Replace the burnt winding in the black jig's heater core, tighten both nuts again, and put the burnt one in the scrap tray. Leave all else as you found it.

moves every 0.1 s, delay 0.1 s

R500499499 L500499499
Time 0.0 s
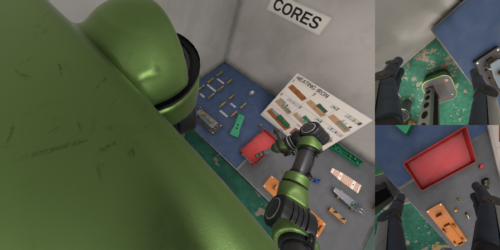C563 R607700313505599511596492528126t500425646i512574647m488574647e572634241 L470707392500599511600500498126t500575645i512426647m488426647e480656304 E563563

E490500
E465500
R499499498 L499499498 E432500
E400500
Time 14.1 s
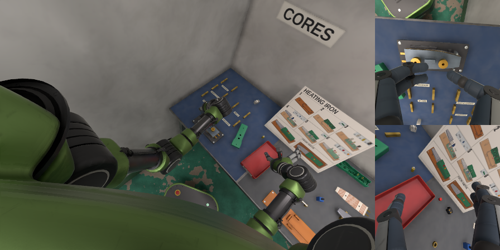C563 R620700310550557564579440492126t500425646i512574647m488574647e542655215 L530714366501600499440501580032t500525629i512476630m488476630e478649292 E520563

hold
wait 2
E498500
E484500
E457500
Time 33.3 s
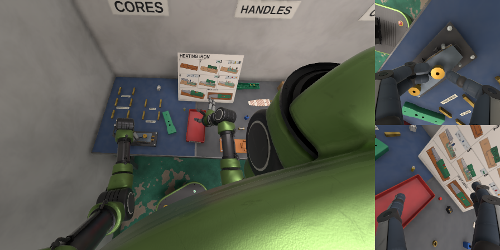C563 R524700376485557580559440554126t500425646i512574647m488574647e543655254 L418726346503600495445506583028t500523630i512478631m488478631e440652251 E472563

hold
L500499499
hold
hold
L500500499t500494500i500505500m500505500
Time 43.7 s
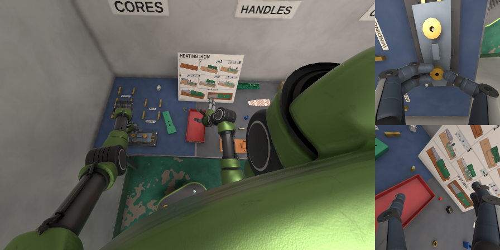C563 R524700375485557580559440554126t500425646i512574647m488574647e543655253 L418726345500600505487505401015t500517629i512485630m488485630e435632282 E472563

L501499499499429499500
L500498499499429499500
L500498499500429499500
L500499499500429500500
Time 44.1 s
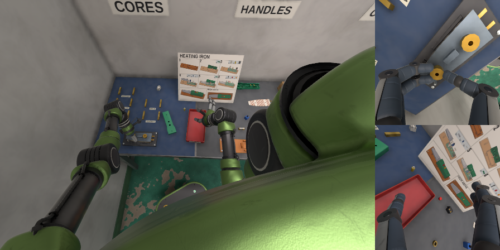C563 R524700375485557580559440554126t500425646i512574647m488574647e543655253 L418726345497600503565505424015t500517629i512485630m488485630e429631283 E472563

L500499499500429500500
L500499499500429499500
L500499499500429499500
L500499499500429499500
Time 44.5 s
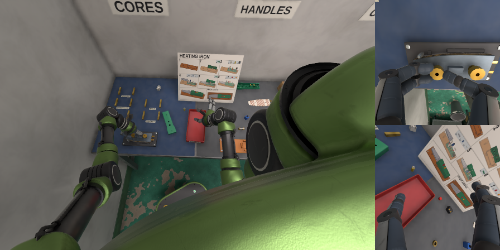C563 R524700375485557580559440554126t500425646i512574647m488574647e543655253 L418726345495600500600505497015t500517629i512485631m488485631e429641270 E472563

L500499499500429500500
L500499498501429500500
L500499498501429500500
L500499498501432500500
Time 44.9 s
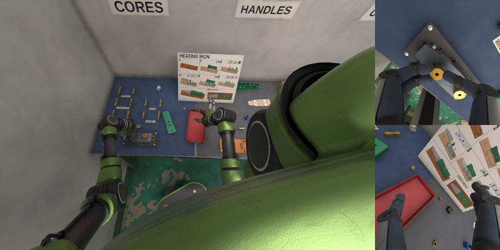C563 R524700375485558580559440554126t500425646i512574647m488574647e543655253 L418726345497600495569506572015t500517629i512485631m488485631e433649257 E472563

L500499498501436500500
L500499499502452500500
L500499499502472501500
L500499498501489501500
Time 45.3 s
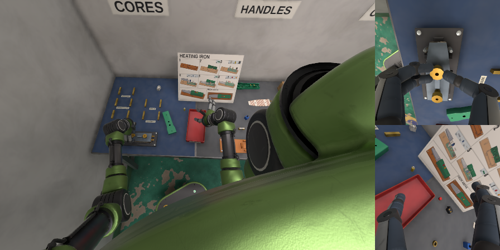C563 R524700375485557580559440554126t500425646i512574647m488574647e543655253 L418726345501600495508505600015t500517629i512485631m488485631e438652249 E472563

hold
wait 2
L500499499t500496498i500503498m500503498
L500499499500501500500t500499500i500501500m500501500
L500499499500504500500t500501500i500499500m500499500
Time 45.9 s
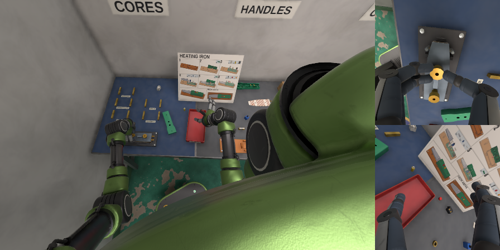C563 R524700375485558580559440554126t500425646i512574647m488574647e543655253 L418726345500600495503505600015t500517629i512485631m488485631e438652248 E472563

L500499499500509500500t500502500i500497500m500497500
L501500499500523500500t500504500i500496500m500496500
L501500499500538500500t500505500i500494500m500493500
L501499499500554500500m500495500
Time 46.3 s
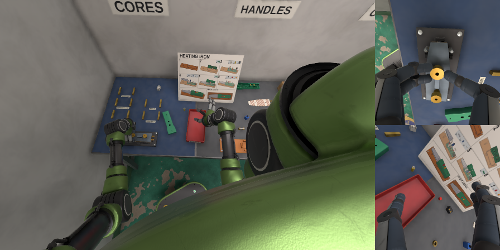C563 R524700376485557580559440554126t500425646i512574647m488574647e543655254 L418726345499600495514505599020t500520630i512482631m488483631e438652249 E472563

L501499500500563499500t500502500i500497500
L501498501501569499500
L501498500501571499500
L501498500501571499500
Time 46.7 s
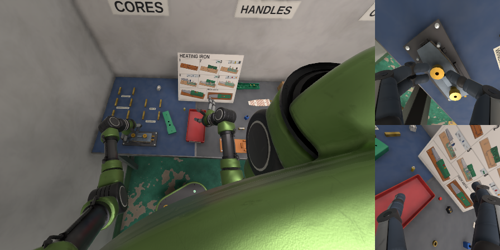C563 R524700376485557580559440554126t500425646i512574647m488574647e543655254 L419726345496600496573506568028t500524630i512478631m488478631e434649256 E472563

L501498499500571499500
L500499498500571499500
L500499498500571499500
L500498498500571499500
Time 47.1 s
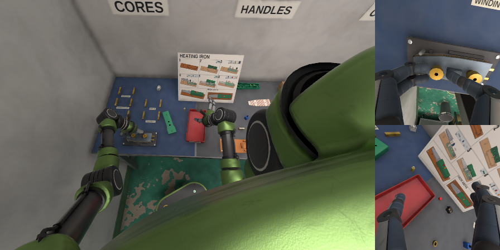C563 R524700375485557580559440554126t500425646i512574647m488574647e543655253 L419726345495600501600505492029t500524630i512478631m488478631e430642268 E472563

L501498498499571499500
L500498498499571500500
L501498498499571500500
L500498498500571500500
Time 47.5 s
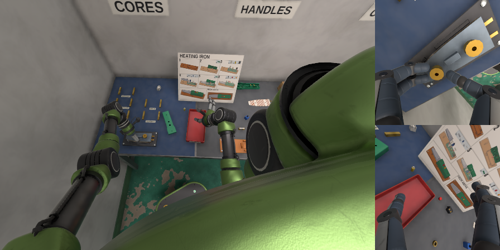C563 R524700375485557580559440554126t500425646i512574647m488574647e543655253 L418726345497600504561505421029t500524630i512478631m488478631e429632281 E472563

L500498498500571500500
L500499498500571500500
L499499498499571500500
L499499498500571501500
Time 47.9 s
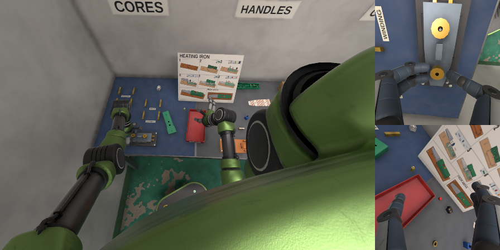C563 R524700375485557580559440554126t500425646i512574647m488574647e543655253 L418726345502600505482505402029t500524630i512478631m488478631e434632282 E472563

L499499499500571501500
L499499498500570501500
L500499499500571501500
L500499499500571501500
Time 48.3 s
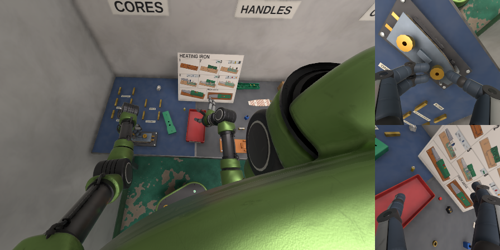C563 R524700375485557580559440554126t500425646i512574647m488574647e543655253 L418726345505600502415505447029t500524630i512478631m488478631e439641272 E472563

L499499499501571501500
L499499499501571500500
L500500499501570500500
L500500499501568500500
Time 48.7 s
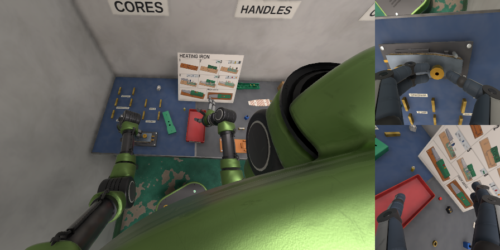C563 R524700375485557580559440554126t500425646i512574647m488574647e543655254 L418726345505600498404506527029t500524630i512478631m488478631e441649258 E472563

L500499499501565500500
L499499500502548501500
L499499500502527501500
hold
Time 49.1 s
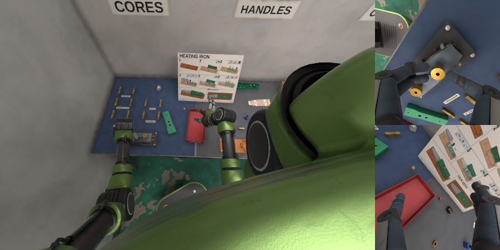C563 R524700376485557580559440554126t500425646i512574647m488574647e543655254 L418726346503600495448506585029t500524630i512478631m488478631e440652250 E472563

hold
hold
hold
Lt500495500i500505500m500505500
hold
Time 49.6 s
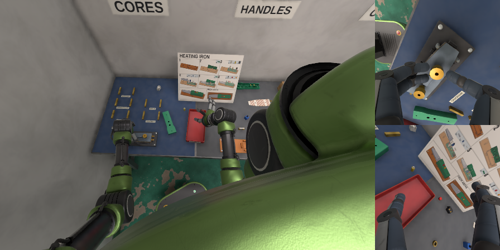C563 R524700376485557580559440554126t500425646i512574647m488574647e543655254 L418726346502600496456504589028t500523630i512478631m488478631e440652249 E472563

L500499499500499500500t500495500i500505500m500505500
L500499498500498500500t500495500i500505500m500505500
L501499498500496500500t500500499i500505500m500505500
L501500498500491500500i500505500m500501500
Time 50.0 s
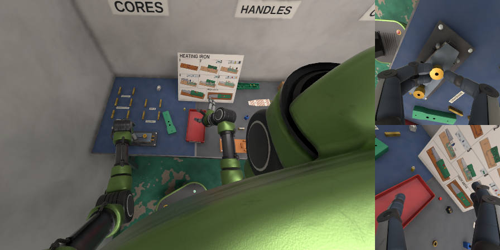C563 R524700376485557580559440554126t500425646i512574647m488574647e543655254 L418726346502600496454505589018t500518630i512484631m488483631e440652249 E472563

L501500498500477500500t500497498i500501499m500501499
L500499499500462500500t500493497i500501498m500502498
L500499499500448500500t500491496i500502497m500504497
L500499499500438500500t500491496i500503498
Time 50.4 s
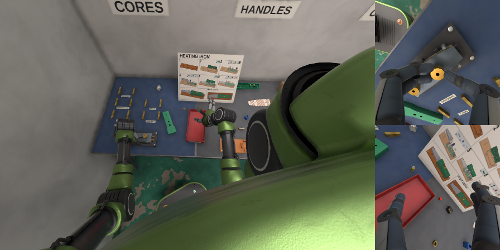C563 R524700376485557580559440554126t500425646i512574647m488574647e543655254 L418726345504600496431505572016t500519629i512486630m488485630e441652250 E472563

L500498499500433501500m500504498
L500498499499431501500
L500498499499430501500
L500498499499430501500i500504498
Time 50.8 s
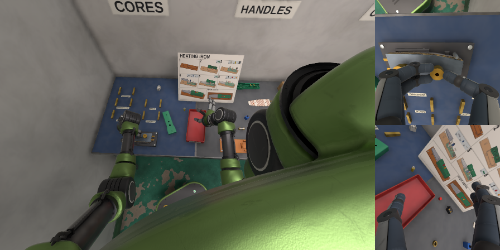C563 R524700375485557580559440554126t500425646i512574647m488574647e543655253 L418726345506600500400506503016t500517629i512485630m488485630e441648260 E472563

L500498499499430501500
L500498499499431501500
L500498499499431500500
L501498498499431500500
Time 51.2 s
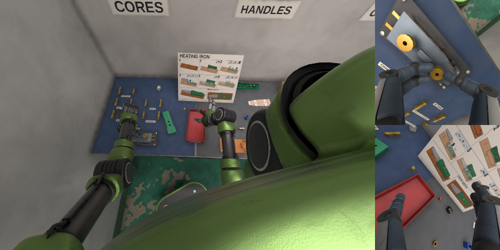C563 R524700375485557580559440554126t500425646i512574647m488574647e543655254 L418726345504600504429505430016t500517629i512485630m488485630e439640274 E472563

L501498498499431500500
L501498498499430499500
L501498498499430499500
L500498499499430499500
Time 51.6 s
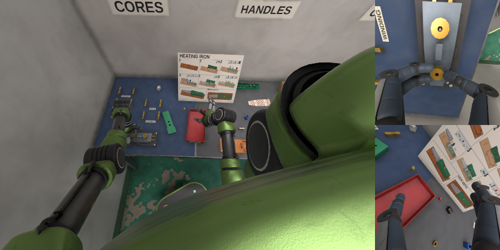C563 R524700375485557580559440554126t500425646i512574647m488574647e543655253 L418726345500600505502505400016t500517629i512485630m488484630e434631283 E472563

L500498499499431499500
L500498499499431499500
L500498499500431499500
L500498499500431500500
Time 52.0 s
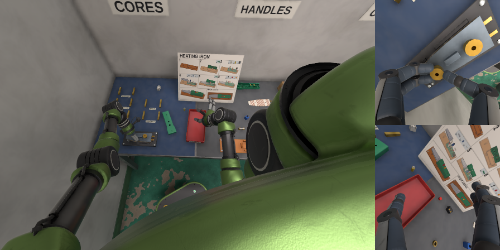C563 R524700375485557580559440554126t500425646i512574647m488574647e543655253 L418726345496600503574505433016t500517629i512485630m488484630e429632281 E472563

L500498499500431500500
L500499498500431500500
L500499498500431499500
L500499498500431499500t500495498m500506497
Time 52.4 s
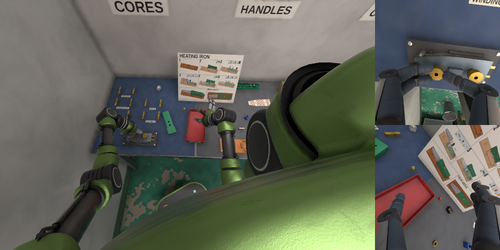C563 R524700375485557580559440554126t500425646i512574647m488574647e543655253 L418726345495600499600505507015t500516628i512485630m488484630e429642268 E472563

L500499499501431500500
L500499499501431500500
L500499498501431501500
L500499498501434500500
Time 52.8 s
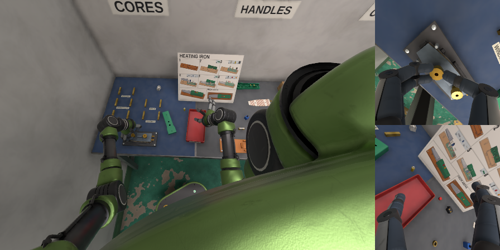C563 R524700375485557580559440554126t500425646i512574647m488574647e543655253 L418725345497600495563505577015t500517629i512485630m488484630e434649255 E472563

L501499498501446500500
L501499499501461500500
L501498499500478501500
L500496499
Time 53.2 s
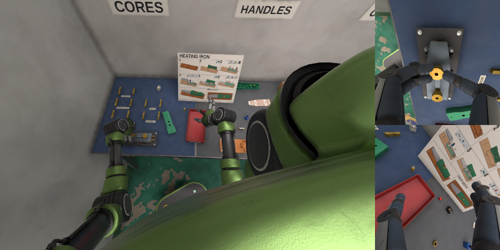C563 R524700376485557580559440554126t500425646i512574647m488574647e543655254 L418725345501600495508505600015t500517629i512485630m488485630e438652248 E472563

L500495499
hold
hold
hold
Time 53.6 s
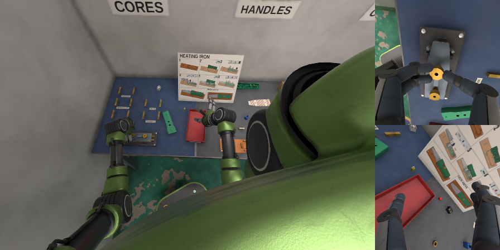C563 R524700376485557580559440554126t500425646i512574647m488574647e543655254 L418724345500600495503505600015t500517629i512485630m488485630e438652248 E472563

hold
L500493499
L496488499501502500500
L479487499501512500500
L459491500501524499500
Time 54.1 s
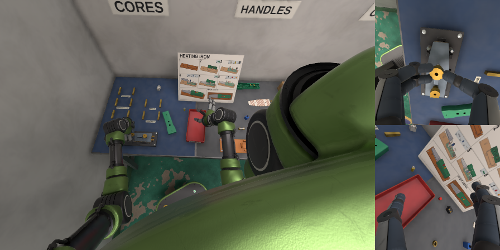C563 R524700376485557580559440554126t500425646i512574647m488574647e543655254 L418722345500600495504505600015t500517629i512485630m488485630e438653247 E472563

L442496501501534499500i500506497
L435501501502538499500
L436508501503538499500
L443514501503534499500
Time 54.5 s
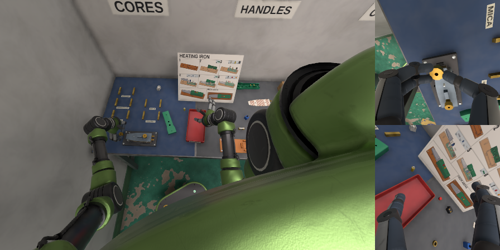C563 R524700376485557580559440554126t500425646i512574647m488574647e543655254 L399721346499600496541504591015t500517629i512485630m488485630e430649254 E472563

L461523500502524500500
L479529499501513500500
L493531499
L498527499
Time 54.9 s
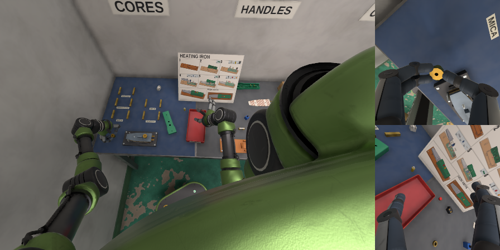C563 R524700375485558580559440554126t500425646i512574647m488574647e543655253 L387730346500600498563501577015t500517629i512485630m488485630e418641264 E472563

L501518499
L501509499
L501503499
hold
